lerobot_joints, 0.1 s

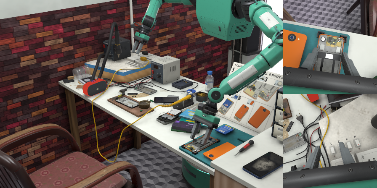R joints 51 84 -76 133 -137 55 58, 465 -373 188, 50 4 -86, 8 -100 -1, 45. L joints 64 69 -99 86 -126 34 53, 611 551 46, 48 10 -87, 21 -98 0, 57. Torso joints 731. Base. Camera 1414 1669 872, -39 -83 -40, -89 45 -4
{"right_j1.pos": 50.7, "right_j2.pos": 83.9, "right_j3.pos": -76.3, "right_j4.pos": 132.5, "right_j5.pos": -136.9, "right_j6.pos": 55.3, "right_j7.pos": 58.2, "right_grip.pos": 41, "left_j1.pos": 63.7, "left_j2.pos": 68.9, "left_j3.pos": -98.7, "left_j4.pos": 85.8, "left_j5.pos": -126.4, "left_j6.pos": 33.7, "left_j7.pos": 52.9, "left_grip.pos": 52, "t1.pos": 731.2, "forward.pos": 0.0, "left.pos": 0.0, "turn_left.pos": 0.0}

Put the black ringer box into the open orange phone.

{"right_j1.pos": 50.7, "right_j2.pos": 83.9, "right_j3.pos": -76.3, "right_j4.pos": 132.5, "right_j5.pos": -136.8, "right_j6.pos": 55.3, "right_j7.pos": 58.2, "right_grip.pos": 41, "left_j1.pos": 63.8, "left_j2.pos": 66.9, "left_j3.pos": -98.5, "left_j4.pos": 82.5, "left_j5.pos": -124.2, "left_j6.pos": 33.3, "left_j7.pos": 50.7, "left_grip.pos": 50, "t1.pos": 731.2, "forward.pos": -0.1, "left.pos": 0.0, "turn_left.pos": 0.0}
